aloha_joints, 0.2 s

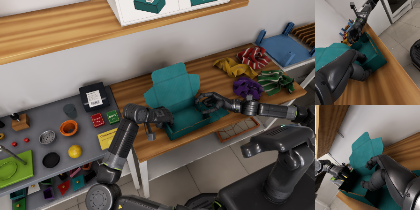R joints 79 59 -71 124 36 -11 119, 507 -40 81, -2 98 -18, 99 5 15, 45, tips 15 17 124, 23 77 125, 6 77 125, -10 40 66, -21 39 60. L joints 94 52 -61 101 115 -75 -41, 498 150 39, 5 -13 -99, -2 99 -13, 4, tips 15 -40 122, 24 -59 124, 5 -59 124, -10 -43 56, -22 -42 51. Torso joints 133. Base. Camera 96 376 833, 54 -25 -81, -40 -92 1
[1.649, 0.915, -1.072, 1.769, 2.006, -1.317, -0.715, 0.04, 0.015, -0.040, 0.122, 0.024, -0.059, 0.124, 0.005, -0.059, 0.124, -0.010, -0.043, 0.056, -0.022, -0.042, 0.051, 1.384, 1.037, -1.232, 2.163, 0.625, -0.189, 2.080, 0.47, 0.015, 0.017, 0.124, 0.023, 0.077, 0.125, 0.006, 0.077, 0.125, -0.010, 0.040, 0.066, -0.021, 0.039, 0.060, 0.133, 0.000, 0.000, 0.000]

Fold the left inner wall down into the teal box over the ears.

[1.651, 0.916, -1.071, 1.770, 2.007, -1.317, -0.714, 0.05, 0.015, -0.039, 0.122, 0.023, -0.060, 0.124, 0.005, -0.060, 0.123, -0.010, -0.043, 0.056, -0.021, -0.042, 0.051, 1.654, 1.044, -1.431, 2.177, 0.746, -0.258, 2.049, 0.54, 0.015, 0.013, 0.124, 0.023, 0.080, 0.125, 0.006, 0.079, 0.125, -0.010, 0.040, 0.065, -0.021, 0.039, 0.060, 0.132, 0.000, 0.000, 0.000]
